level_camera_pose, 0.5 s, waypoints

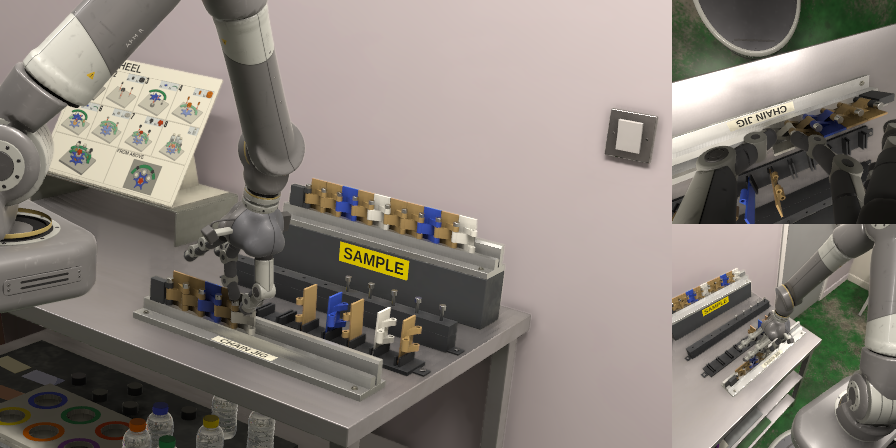R -108 676 1767, -14 97 19, -60 -23 77, 18, tips 0 -22 176, 30 124 157, 0 19 177, -30 124 158. Base. Camera 775, 2 29 96, 100 -8 0
R473669692486597519440477577018t500500500i500500500m500500500r500500500 B500500500

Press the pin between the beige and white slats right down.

R473661692488598516444480581023i500500501m500505505
